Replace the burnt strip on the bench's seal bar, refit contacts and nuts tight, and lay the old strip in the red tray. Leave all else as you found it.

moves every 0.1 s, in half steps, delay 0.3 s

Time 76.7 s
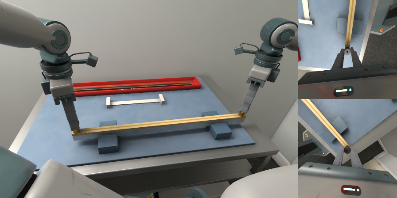C535 R593593377500600500562500578026e675537359 L448593351500600500542500409026e414489281

hold
R501502498500546500500 L501500498500546500500
R501502498500592500500e500488497 L501500498500592500500
R501502498500626500500 L501500498500626500500
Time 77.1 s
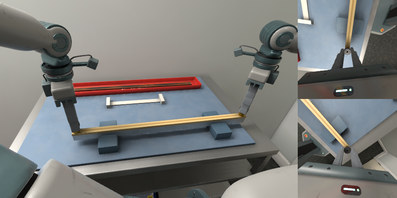C535 R594594377500600500562500578026e676538359 L448595352500600500542500409026e414490282

R501500498500636500500e502478494 L501500498500636500500
R501500498500638500500 L501500498500638500500
R501500498500640500500e499476494 L501500498500638500500
R501500498500638500500 L501500498500638500500
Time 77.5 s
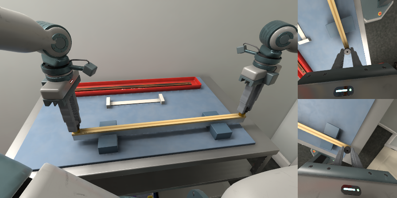C535 R593594377500600500593500536026e676537358 L448595352500600500491500400026e410495282

R501500498500638500500 L501500498500638500500
R501500498500638500500e499478494 L501500498500638500500
R501500498500638500500 L500500497500638500500
R504500498500638500500 L500500497500640500500
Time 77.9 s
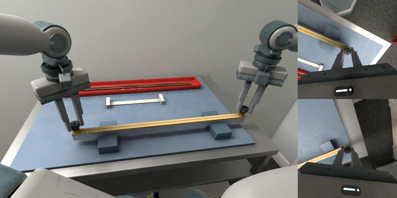C535 R593594377500600500589500454026e676532357 L448595352500600500420500440026e405504281

R504500498500636500500e498476493 L501500498500638500500
R504500498500636500500 L501500498502638501500
R504500498500638500500 L501500498502638501500e488532509
R502500497500638500500 L500500497500638500500
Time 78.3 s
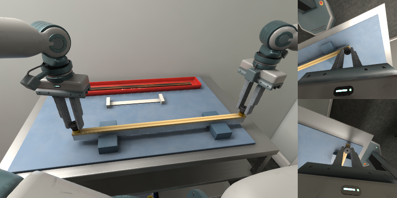C535 R593594377500600500526500403026e676529356 L448595352500600500402500520026e402510282

R502500497500638500500e495474494 L500500497500638500500
R502500497500638500500 L500500497502638501500
R502500497500638500500 L501500498502640501500
R502500497500638500500e495474494 L501500498502638501500
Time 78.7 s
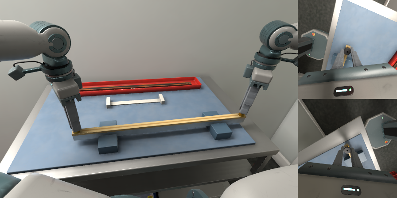C535 R593594377500600500446500416026e676524355 L448595352500600500449500586026e399515282

R502500497500636500500 L501500498500638500500e492522507
R502500497500636500500 L501500498500638500500
R502500497500636500500e492472491 L501500498502638501500
R502500497500638500500 L501498498502638501500
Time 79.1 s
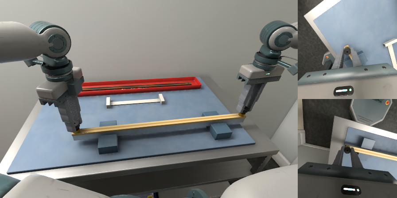C535 R593594377500600500401500484026e675520353 L448595352500600500529500596026e398518283

R501500496500638500500 L501498498500638500500
R501500496500638500500e489468492 L501498498500638500500
R501500496499630502500 L501498498500630500500
R501500496499590502500 L501498498500590500500
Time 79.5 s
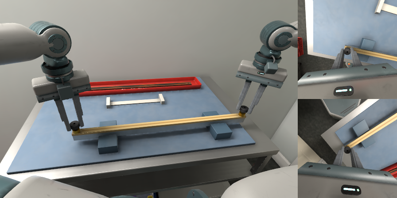C535 R593595377500600500422500563026e674514352 L448595352500600500591500542026e397522283

R501500496500546500500 L501498498500546500500
hold
hold
hold
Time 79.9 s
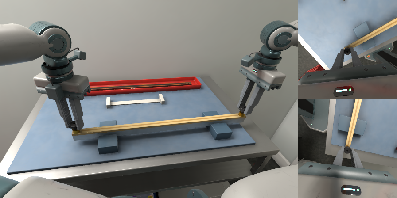C535 R594595377500600500479500598026e672510350 L448595352500600500597500475026e397523284

R500500497500498500510 L500498497500498500510
R500500497500488500508 L500498497500490500508
R501498498500450500500 L501498498500452500500e499504504
R501498498500408500500 L501498498500408500500
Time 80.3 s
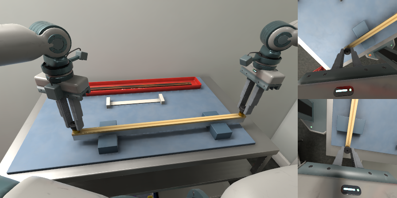C535 R594595377500600500483500599031e672509350 L448595352500600500596500472027e397523284

R503498500499378502500e507528510 L503498500500378500500
R503500500500366500500 L504498498500366500500
R503498500500362500500 L502498497502364501500
R502498497500362500500e506532512 L502498497500362500500
